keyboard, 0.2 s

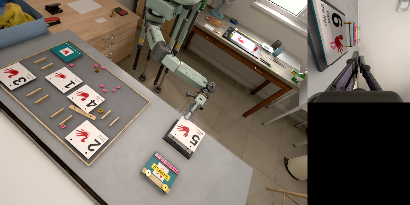R 364 662 390, -58 21 -78, -12 -98 -17, 2. Base. Camera 1554, 21 80 55, 97 -26 0

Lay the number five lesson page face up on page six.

> d7 f20 w5 k2 j1 x2
